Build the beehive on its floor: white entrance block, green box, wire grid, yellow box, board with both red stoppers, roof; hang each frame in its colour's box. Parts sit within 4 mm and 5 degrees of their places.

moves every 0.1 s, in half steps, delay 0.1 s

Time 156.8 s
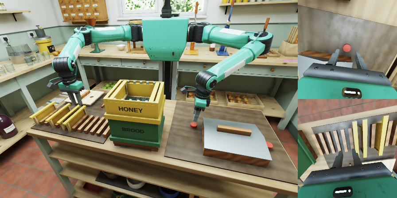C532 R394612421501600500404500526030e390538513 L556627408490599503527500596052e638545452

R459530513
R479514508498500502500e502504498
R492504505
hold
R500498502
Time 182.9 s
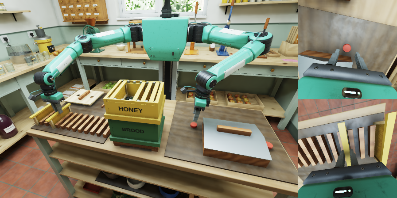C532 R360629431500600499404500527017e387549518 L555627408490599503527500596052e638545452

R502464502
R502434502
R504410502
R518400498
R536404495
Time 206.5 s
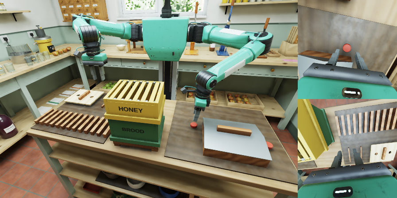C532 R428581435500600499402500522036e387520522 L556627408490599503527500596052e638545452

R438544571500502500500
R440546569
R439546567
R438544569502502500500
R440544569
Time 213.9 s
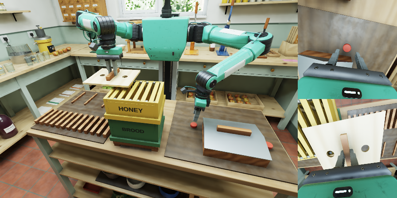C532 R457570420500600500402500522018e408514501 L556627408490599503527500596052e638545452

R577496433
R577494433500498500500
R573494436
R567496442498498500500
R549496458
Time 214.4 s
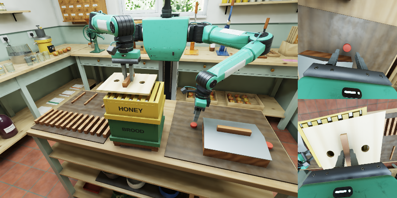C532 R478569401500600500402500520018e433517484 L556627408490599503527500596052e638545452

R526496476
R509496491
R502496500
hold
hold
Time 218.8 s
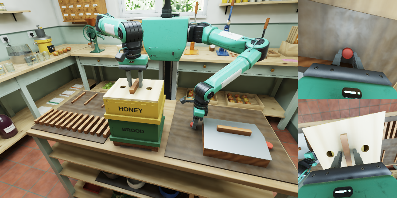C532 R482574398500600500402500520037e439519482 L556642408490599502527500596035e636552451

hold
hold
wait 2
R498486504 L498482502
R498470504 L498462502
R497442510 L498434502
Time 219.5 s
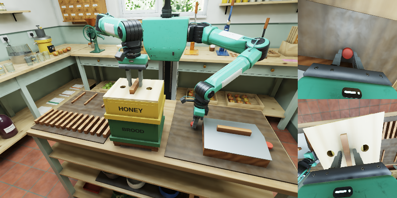C532 R482571398500600500402500520037e439517482 L556638408490599502527501596035e637551451

R492426519500500500492 L496412504e508458501
R477438538 L490400503
R465466557 L480398502
R452496572 L464402501
R449520583 L454406498
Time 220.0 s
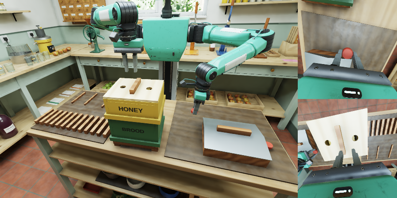C532 R475559409500600499402500520029e426510490 L552613408490599502527501596035e637540451

R447532585 L446410497500498500500
R449534585 L442412497e452460480
R451534584 L442414497500498500500
R449532587 L440414497
R449532587 L440416499500498500500
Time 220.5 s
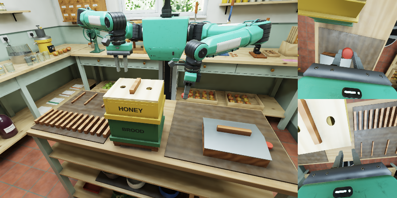C532 R461569432500600499402500520029e402512506 L536589407490599502526500597035e625529447

R449532585 L438416497
R449532583e443512565 L433420496
R451532582 L427428496500498500500
R451532584 L417442497
R451532582 L409454496498498500500e403474490
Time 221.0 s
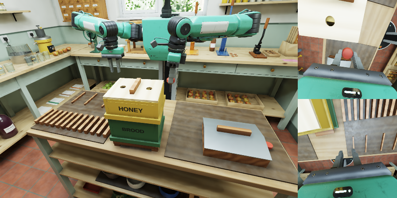C532 R447578455500600499402500520029e386516526 L516568405490599503524500597035e606520443

R453530580 L405468494e397476495
R458528574 L401476494500496500500e391490497
R470520555 L399484492
R483510534 L401490492498498500500
R493504517 L403496492498498500500
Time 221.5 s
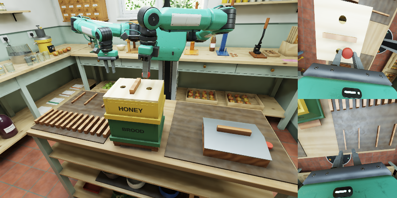C532 R436585471500600499402500520029e376522543 L488562403491600503522499598035e576517443

R499500506 L405500492498498502500
L415508493498498502500
L431516496498498500500
L462522497
L488524499
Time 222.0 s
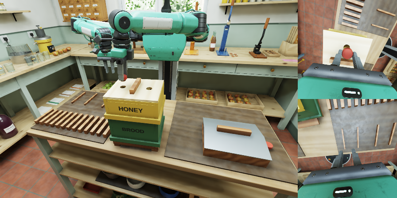C532 R436585472500600500402500520029e376522544 L466566402491600502520500598035e551520449

L502518500
hold
L504500504
hold
hold
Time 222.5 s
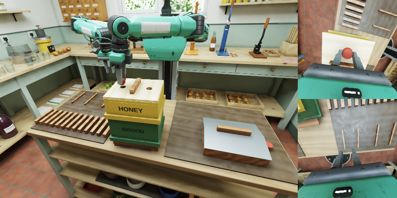C532 R436585472500600500402500520029e376522544 L466568401490600502520500598035e551522449

hold
R504498502
hold
R504498502 L506498501
R508498501 L508498501
R508498499
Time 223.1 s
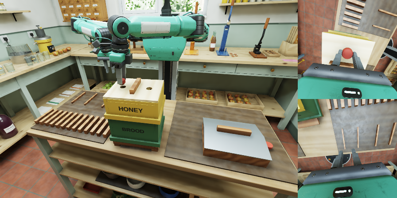C532 R436585472500600500402500520029e376522543 L467568401490600502520500598035e552522449

hold
hold
hold
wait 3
L504506504
L504514504
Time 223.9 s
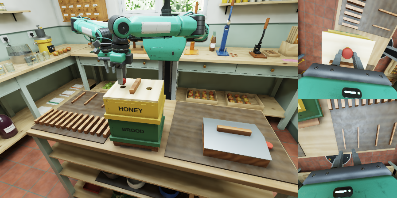C532 R437585472500600500402500520029e376522543 L467568401490600502520500598035e552522449

L504516504
L502516504
L502512502
L504510502
R502498502
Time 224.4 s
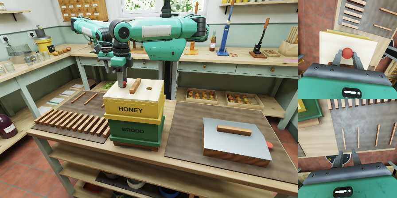C532 R437585472500600500402500520029e376522543 L467572401490600502520500598035e553524448

L502504502
hold
hold
L502500502500500500514
hold
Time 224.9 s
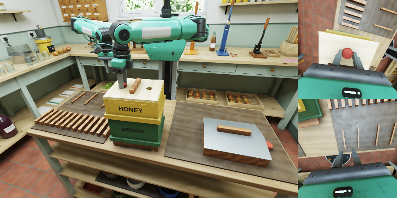C532 R437585472500600500402500520029e376522543 L467574401491600502520500598035e552524448

hold
L504498504
L504488504
L504472502
L510454501
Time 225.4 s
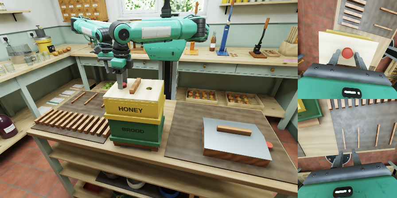C532 R437585472500600500402500520029e376522543 L467571401491600502520500598049e552523448

L522434500
L548440496500500500504
L575468490
L593496484500502498500
L601514481
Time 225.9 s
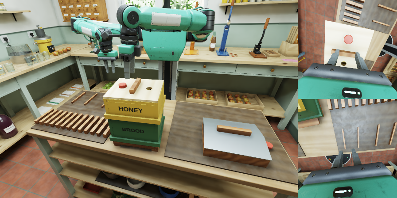C532 R437585472500600500402500520029e376522543 L482561399491600501521500598053e567517445

L603526483500502498500e589506482
L603528483
L601526485500502498500
L601528485
L601532483
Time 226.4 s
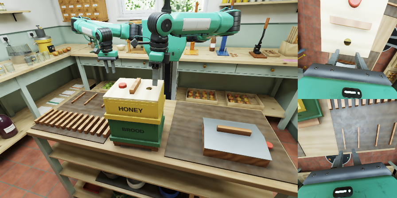C532 R437585472500600500402500520029e376522543 L509569394493600501523501597053e593520442

L601534481500500498500
L599538484
L597540484500502498500
L595540484
L595540484500502498500e557516511
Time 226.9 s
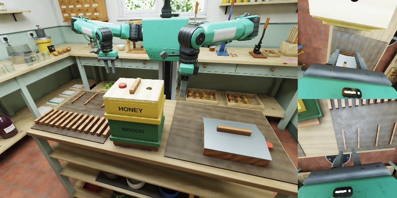C532 R437585472500600500402500520029e376522543 L536580388494600501523501597053e615526444

L597542484
L595540484500500498500
L597542486
L595540484500502498500
L595540484
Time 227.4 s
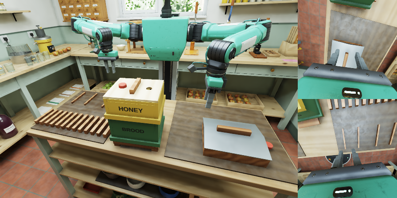C532 R437585472500600500402500520029e376522543 L563592383496600501525500597053e631532449

L595540484500502498500
L595540484
L595542484498500498500
L595540484498500498500e529516516
L595540486500502498500e523516512
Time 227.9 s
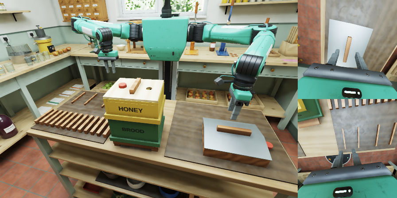C532 R437585472500600500402500520029e376522543 L589604378497600500525500597053e643537455

L593540484500502498500e521518514
L593542484e517520511
L593544484498500498500e515520509
L593544486498502496500
L589546486
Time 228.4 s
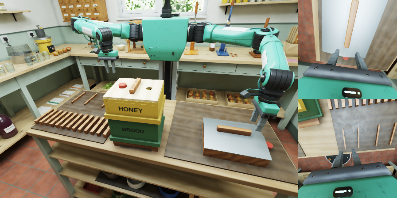C532 R437585472500600500402500520029e376522543 L615616373499600500527501596053e649542459

L583550487
L567542488
L546528494
L524512498
L510504501
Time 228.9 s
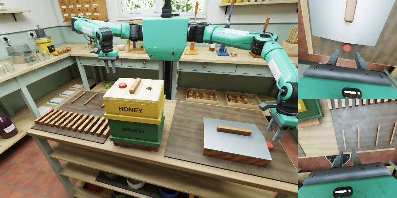C532 R437585472500600500402500520029e376522543 L631627370499600500527500596053e650548459

L502498502500502498500
hold
hold
hold
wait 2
L494496502
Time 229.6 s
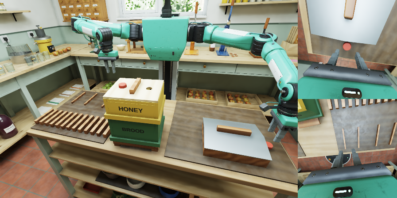C532 R437585472500600500402500520029e376522543 L632627370500600500528500596053e649548459

hold
hold
hold
L498508502
L498520502
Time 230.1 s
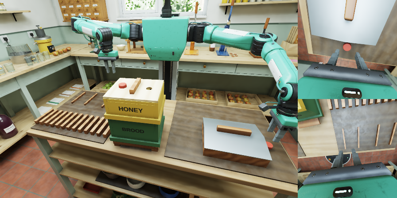C532 R437585472500600500402500520029e376522543 L631628370500600500528500596053e649548459

L500536502
L500548502
L500544500
L498534502
L500526502
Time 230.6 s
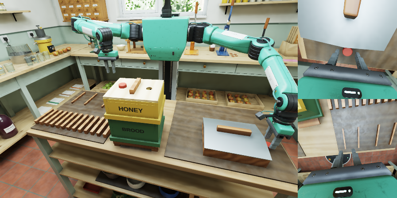C532 R437585472500600500402500520029e376522543 L631639370500600500528500596053e646554457

L500518504
L500508504
hold
L498498502
L498498502498500500460
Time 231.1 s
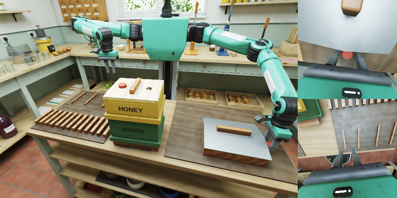C532 R437585472500600500402500520029e376522543 L631642370500600500528500596053e645555457

L498498502500500500460
L500496502500500500460
L500496502500500500465
hold
hold
hold
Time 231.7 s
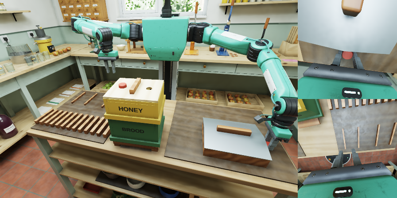C532 R437585472500600500402500520029e376522543 L631642370500600500528500596034e645555457

hold
L498482502
L498460502
L500432504
L496410504
L479406508e508452501
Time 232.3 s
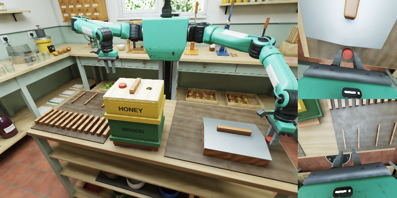C532 R437585472500600500402500520029e376522543 L631629370500600499528501596034e649549459

L457414512e502456498
L429432514500498500500
L409448518
L403454520
L405454520500498500500
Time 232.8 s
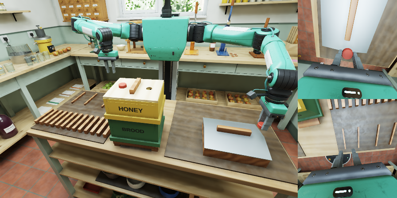C532 R437585472500600500402500520029e376522543 L611611374500600499527501596034e648540458

L405454520
L403454520
L405454520500498500500
L405454520e458478475
L405456520e454476476
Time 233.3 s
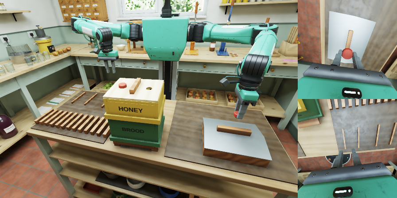C532 R437585472500600500402500520029e376522543 L585599379500600499525501597034e641535454

L405454520500498502500e450478474
L405452520
L403452520
L405456520500498500500
L407454520
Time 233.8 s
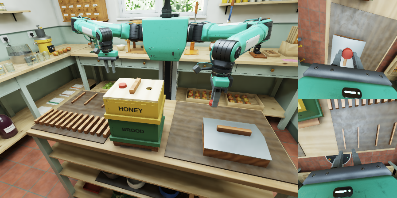C532 R437585472500600500402500520029e376522543 L558587384500600500524500597034e627528447

L407454518
L407454520500498500500
L407454520e424474484
L407454520e421472487
L407456520
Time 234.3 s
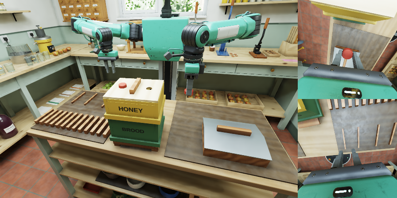C532 R437585472500600500402500520029e376522543 L532574389500600500523500597034e608521443

L409458518500498502500
L413470517
L417484519498498500500
L413494519498498500500
L413498517
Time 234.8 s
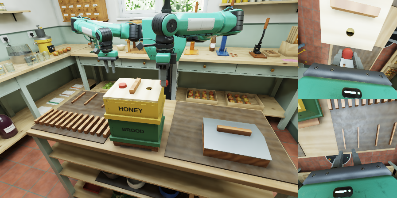C532 R437585472500600500402500520029e376522543 L507568393500600500521500598034e586518442

L433500514
L461500509
L484500505
L498498502
hold
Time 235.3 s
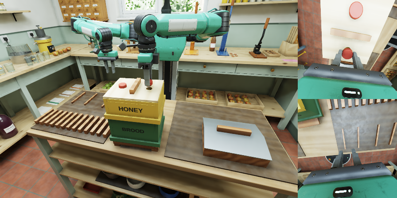C532 R437585472500600500402500520029e376522543 L496568395500600499521501598034e576519443

L502498504500498500500
hold
L502498502500500500500
hold
hold
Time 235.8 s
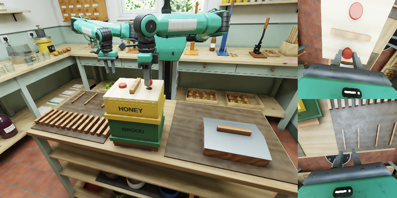C532 R437585472500600500402500520029e376522543 L495568395500600500520500598034e576519443

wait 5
L506500501
hold
hold
L504498502
hold
hold
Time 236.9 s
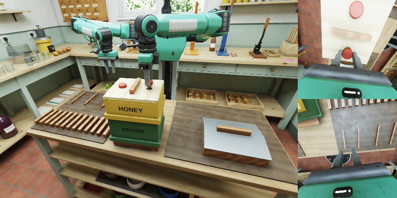C532 R437585472500600500402500520029e376522543 L496568395500600500520500598034e577519443

L504506502
L506516501
L506518501
L506516501
L504514502
L504514502
